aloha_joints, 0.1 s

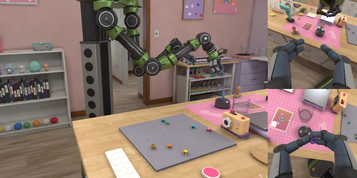R joints -21 37 87 -3 -87 126, 718 -67 196, 34 -47 -81, -51 -82 26, 5, tips 0 -12 129, 12 5 129, -12 14 131. L joints 13 2 130 71 -102 60, 538 137 226, 75 -43 -50, -50 -87 0, 44, tips 0 31 145, 12 -30 146, -12 -30 146. Torso joints 551. Base. Camera 635 -1369 467, -31 91 -28, 95 32 -2
[0.225, 0.032, 2.264, 1.239, -1.787, 1.053, 0.35, 0.000, 0.031, 0.145, 0.012, -0.030, 0.146, -0.012, -0.030, 0.146, -0.367, 0.647, 1.520, -0.060, -1.510, 2.208, 0.04, 0.000, -0.012, 0.129, 0.012, 0.005, 0.129, -0.012, 0.014, 0.131, 0.551, 0.000, 0.000, 0.000]

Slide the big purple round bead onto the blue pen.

[0.225, 0.032, 2.264, 1.239, -1.787, 1.053, 0.35, 0.000, 0.031, 0.145, 0.012, -0.031, 0.146, -0.012, -0.030, 0.146, -0.360, 0.657, 1.498, -0.055, -1.498, 2.202, 0.00, 0.000, -0.008, 0.127, 0.012, 0.005, 0.129, -0.012, 0.008, 0.128, 0.551, 0.000, 0.000, 0.000]
